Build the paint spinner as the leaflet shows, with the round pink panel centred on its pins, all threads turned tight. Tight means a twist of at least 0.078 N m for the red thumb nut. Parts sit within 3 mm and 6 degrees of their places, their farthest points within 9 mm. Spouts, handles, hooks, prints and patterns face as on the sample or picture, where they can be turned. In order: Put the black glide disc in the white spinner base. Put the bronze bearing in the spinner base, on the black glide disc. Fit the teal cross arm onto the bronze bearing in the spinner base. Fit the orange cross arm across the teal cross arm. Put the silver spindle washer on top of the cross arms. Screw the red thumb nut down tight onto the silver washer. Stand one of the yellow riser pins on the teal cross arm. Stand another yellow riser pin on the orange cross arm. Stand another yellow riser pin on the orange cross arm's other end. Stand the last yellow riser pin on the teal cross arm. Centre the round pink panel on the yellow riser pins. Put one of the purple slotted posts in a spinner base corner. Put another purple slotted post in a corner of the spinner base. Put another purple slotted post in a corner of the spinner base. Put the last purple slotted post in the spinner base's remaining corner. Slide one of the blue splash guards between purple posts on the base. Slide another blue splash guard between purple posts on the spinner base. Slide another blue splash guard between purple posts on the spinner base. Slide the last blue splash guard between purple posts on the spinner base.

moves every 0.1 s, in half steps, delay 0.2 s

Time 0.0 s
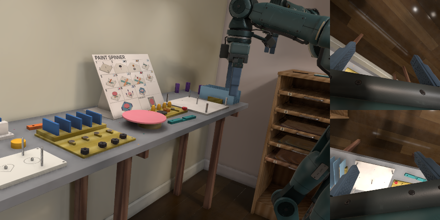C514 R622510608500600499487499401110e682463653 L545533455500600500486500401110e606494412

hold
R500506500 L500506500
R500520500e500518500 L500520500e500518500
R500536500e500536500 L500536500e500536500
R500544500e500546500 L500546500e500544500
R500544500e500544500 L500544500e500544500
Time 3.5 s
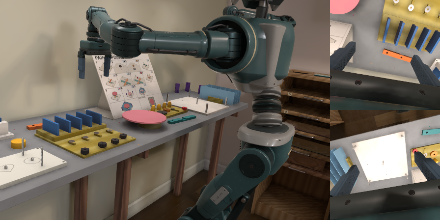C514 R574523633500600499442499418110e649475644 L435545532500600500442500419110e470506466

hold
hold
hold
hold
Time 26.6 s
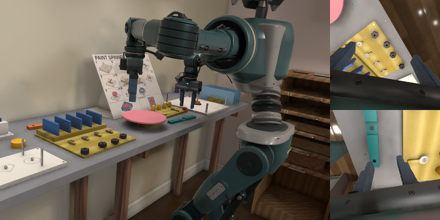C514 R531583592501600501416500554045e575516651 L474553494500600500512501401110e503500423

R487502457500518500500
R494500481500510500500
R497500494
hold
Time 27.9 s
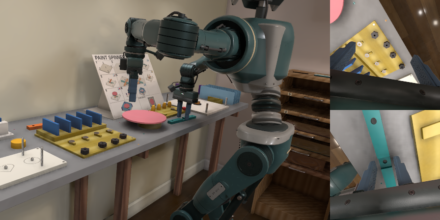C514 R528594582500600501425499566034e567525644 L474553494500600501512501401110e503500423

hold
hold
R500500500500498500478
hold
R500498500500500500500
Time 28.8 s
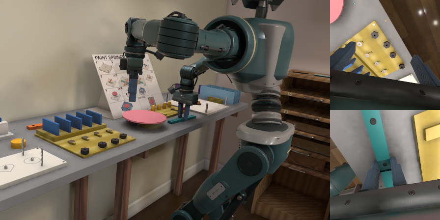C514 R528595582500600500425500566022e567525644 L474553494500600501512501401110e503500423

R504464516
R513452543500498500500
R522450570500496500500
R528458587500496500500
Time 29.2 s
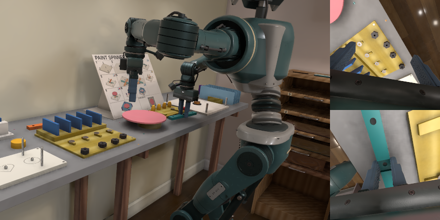C514 R529588586500600501425499566022e570521648 L474553494500600501512501401110e503500423

R533468595500496498500
R531474599500496498500e591466536
R531480599500496500500e592468528
R531484599502496500500e589476520
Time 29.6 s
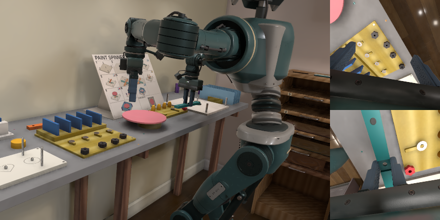C514 R535580606500600500423500563022e590513657 L474553494500600501512501401110e503500423

R534486601502496500500e586476512
R532488601500496500500e585484506
R531490599e579490501
R532494601500496500500e564486497
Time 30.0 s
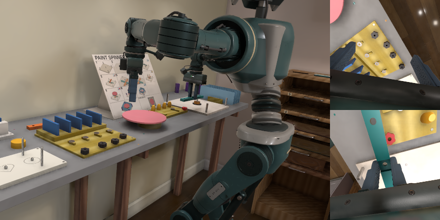C514 R543577628499600500421500561022e609508660 L474553494500600501512501401110e503500423

R532496601e560486495
R531500599502496500500e547496493
R531504593502496498500
R522514570500496500500
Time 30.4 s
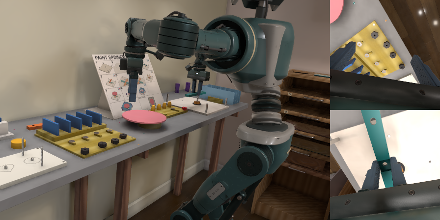C514 R550576653499600500419500559022e623506659 L474553494500600501513501401110e503500423

R512520539
R506514515
hold
hold
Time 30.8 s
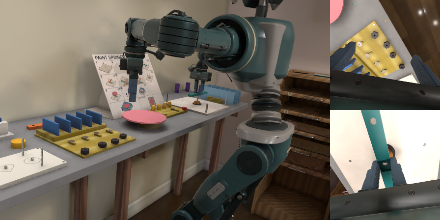C514 R553579661499600500418500557022e626507659 L474553494500600501512501401110e503499423

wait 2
R498508498
R498516498
R500522500
R500522500
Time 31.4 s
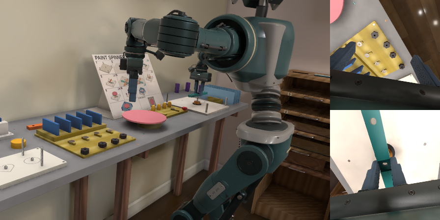C514 R553581661499600500418500558022e626507659 L474553494500600501513501401110e503499423

R500516498
R498508498
R500504500
R500502498
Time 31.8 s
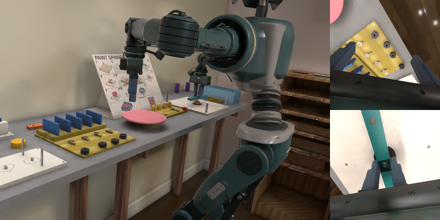C514 R553584660499600500418500558022e625508659 L474553494500600501512501401110e503499423

R502502500
R502504500
hold
R500504502
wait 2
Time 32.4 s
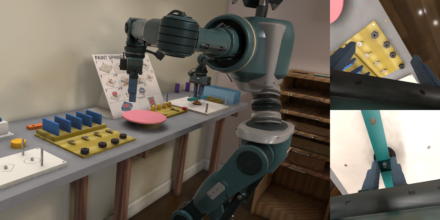C514 R553585660499600500418499558022e625508659 L474553494500600501512501401110e503499423

R500500500
R500498500
hold
R500500498
R500502500
R502504500
hold
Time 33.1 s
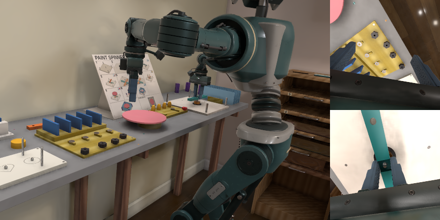C514 R553585660499600500418499558022e625508659 L474553494500600501512501401110e503499423

R500504502
hold
R498504502
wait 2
R500502500
R500498500
hold
R500500498
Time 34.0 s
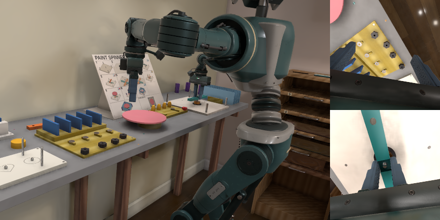C514 R553585660499600500418500558022e625508659 L474553494500600501512501401110e503499423

R502502500
hold
R500502502
R498504502
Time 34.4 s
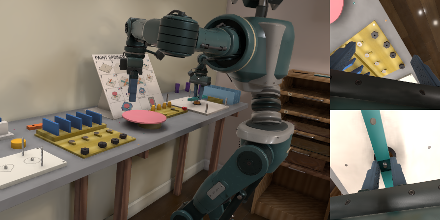C514 R553585660499600500418499558022e625508659 L474553494500600501512501401110e503499423

R498504500
hold
hold
R500506500
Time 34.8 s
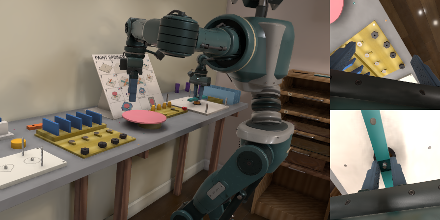C514 R553585661499600500418500558022e625509659 L474553494500600501512501401110e503499423

R500514500
R500516500
R500512500
hold
hold
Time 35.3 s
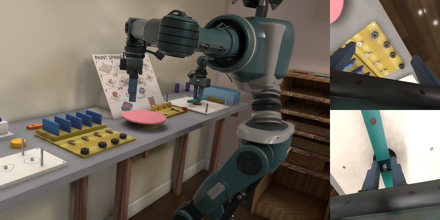C514 R553588661499600500418500558022e624510659 L474553494500600501512501401110e503499423

hold
R500500500500498500511 L483500510500494500460
L462502522500488500460
L438506535500482500460
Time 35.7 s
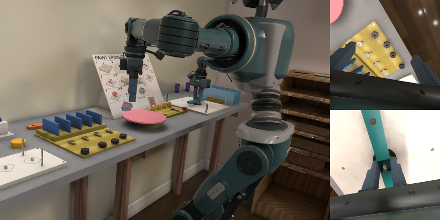C514 R553588660499600500418499557027e624510659 L473553494500600501514501401107e502500424

R500498500 L419508546500478500460
R500482500 L409508553500474500460
R502462500 L410510555500472502460
R510436497 L409512553500474502463
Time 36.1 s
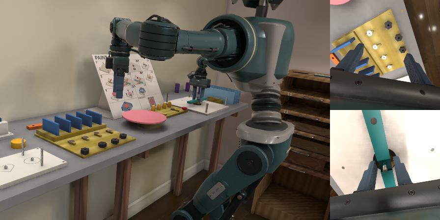C514 R553587660499600500418499557033e625509659 L457554504500600501530500405071e488504435

R519416492 L409514553500474502500
R536412484 L409518553500472502500
R552420480 L409522553500474502500
R568430474500500498500 L409524553500474502500
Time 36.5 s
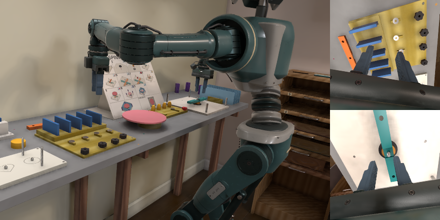C514 R557570658499600500418499557033e632505657 L437557516500600500549500413035e476509451

R577442469 L411530550500474502500e466506586
R583454466 L413538548500474502500
R583464466 L417546546500476502500
R567476472 L436566538500480502500
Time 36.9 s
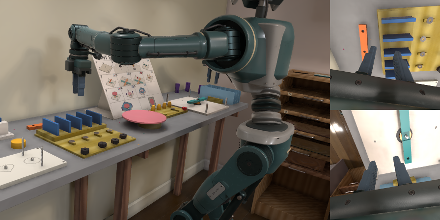C514 R573557652499600500418499557033e649503650 L418564527501600500565500424034e469512471

R546488481 L455580525500484502500
R523496491 L473572513500490502500
L490552503
L498528498
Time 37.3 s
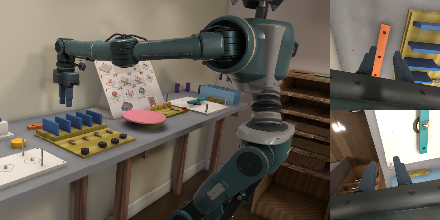C514 R583553648499600500418499557033e659503643 L408579534501600500574500433034e467517488

hold
hold
hold
hold
L498516500
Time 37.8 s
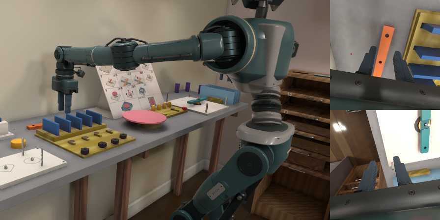C514 R584553647499600499418500557033e659503643 L408582533500600501574500433034e468519488

L498530500
R500500500 L500540500
L500542500
L500536502
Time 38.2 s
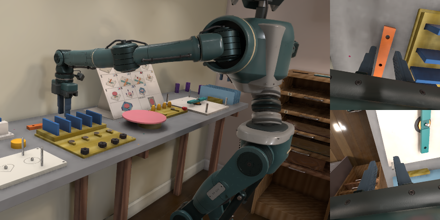C514 R584553648499600499418500557033e659503643 L407588533500600501574500433034e468521490

L500526500
hold
hold
L500500500
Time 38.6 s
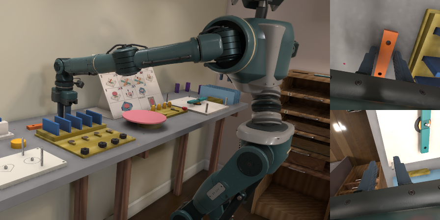C514 R584553647499600499418500557033e659503643 L407594534500600501574500433034e469524492

hold
L500500500500500502478
hold
L500500500500500500500
hold
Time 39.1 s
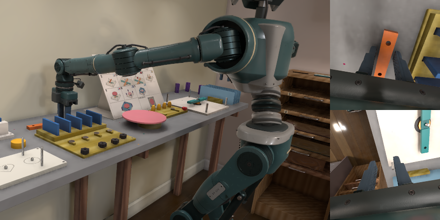C514 R584553647499600499418500557033e659503643 L407594534499600501574501433025e469524491

hold
hold
L500480500
L504456502500502500500
L521430504500508500500
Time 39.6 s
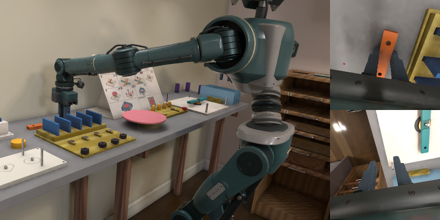C514 R584553647499600499418500557033e659503643 L407593534499600501574501433022e469523491

L543418505500516500500
L570428510500524498500
L590446516500528498500
L601458519500530498500
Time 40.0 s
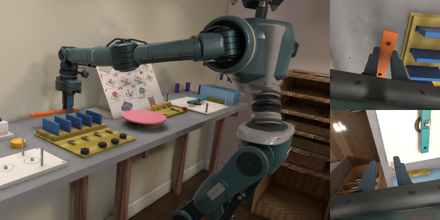C514 R584553647499600499418500557033e659503643 L414578535499600501568501427022e468517479

L605466522500532498500
L606472526500532498500
L606474528500532500500
L604478530500532500500
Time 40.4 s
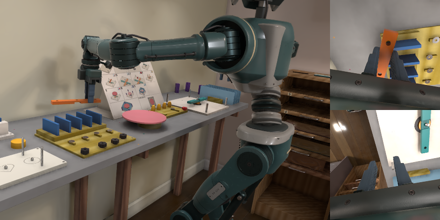C514 R584553647499600499418500557033e659503643 L436570539499600501549501413022e470515470

L605480534500532498500
L605484540500532498500
L603486543500532498500
L602488545500534498500
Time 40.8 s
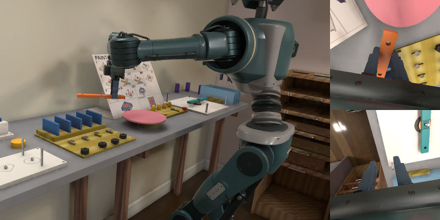C514 R584553647499600499418500557033e659503643 L459565545499600501527501404022e469515471

L598488547500534500500
L596490551500532500500
L595492556500532500500
L591496560500532500500
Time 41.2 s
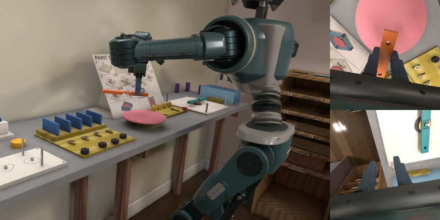C514 R584553647499600499418500557033e659503643 L481562555499600501502501400022e467516483

L588498566500532500500
L585498571500532498500
L581500573500532498500
L577506576500532500500
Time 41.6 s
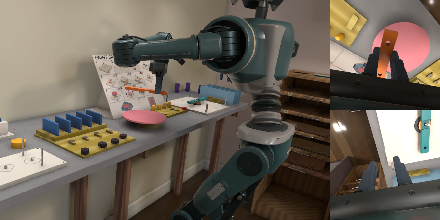C514 R584553647499600499418500557033e659503643 L501561569499600500477500403022e469517504

L574510582502532500500
L568518585502532500500
L558524582502530500500
L539530562502522500500
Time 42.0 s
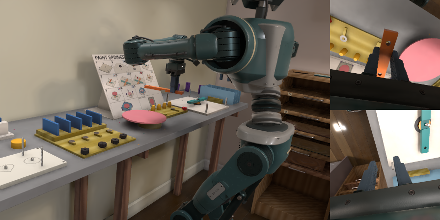C514 R584553647499600499418500557033e659503643 L518563586499600500454500411022e477518526

L522532538500514500500
L508522517
L502506504502502500500
L500500498
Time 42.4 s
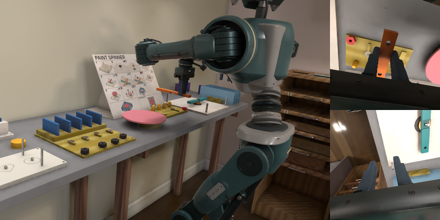C514 R584553647499600499418500557033e659503643 L526569597499600500442499419022e483520535

hold
hold
B500497500
B500493500
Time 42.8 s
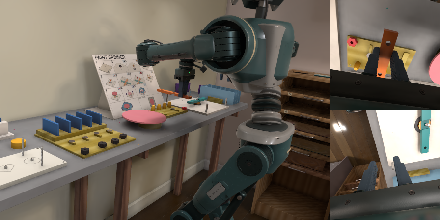C514 R584553647499600499418500557033e659503643 L526569597499600501441500419022e483520535

B500489500
B500484500
B500479500
B501476499
